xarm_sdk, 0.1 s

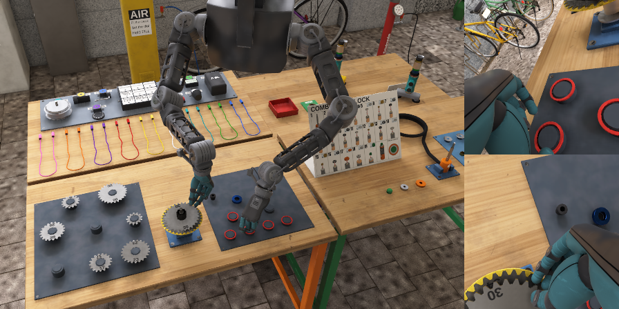R 619 -86 110, 59 -26 -76, -70 31 -65, 8, tips 14 37 123, 22 59 125, 6 59 125, -10 43 56. L 622 126 32, 1 0 -100, -94 35 -1, 30, tips 16 -16 107, 16 -78 107, 6 -43 74, -10 -41 66. Base. Camera 1690 255 1303, -74 -14 -65, -20 98 2
right.set_servo_cartesian([618.7, -86.4, 110.0, -139.7, 0.0, -113.6])
right.set_gripper_position(67)
right.move_thumb(13.5, 36.6, 123.4)
right.move_index(22.1, 59.2, 125.0)
right.move_middle(5.6, 59.3, 125.3)
right.move_ring(-10.0, 42.9, 55.9)
left.set_servo_cartesian([621.7, 125.6, 31.6, -179.3, 0.1, -110.4])
left.set_gripper_position(262)
left.move_thumb(16.1, -15.9, 106.9)
left.move_index(16.5, -77.5, 107.4)
left.move_middle(6.2, -43.3, 73.8)
left.move_ring(-10.0, -40.6, 65.9)
base.move(0.0, 0.0, 0.0)

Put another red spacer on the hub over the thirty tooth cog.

right.set_servo_cartesian([613.0, -84.2, 103.3, -151.9, -0.3, -113.7])
right.set_gripper_position(181)
right.move_thumb(14.1, 29.7, 123.9)
right.move_index(22.7, 63.9, 125.0)
right.move_middle(5.6, 64.5, 125.2)
right.move_ring(-10.0, 40.2, 62.7)
left.set_servo_cartesian([621.8, 125.8, 31.9, -179.3, 0.1, -110.4])
left.set_gripper_position(264)
left.move_thumb(16.2, -15.9, 106.9)
left.move_index(15.8, -77.0, 107.9)
left.move_middle(6.2, -43.3, 73.9)
left.move_ring(-10.0, -40.6, 66.0)
base.move(0.1, 0.0, 0.0)
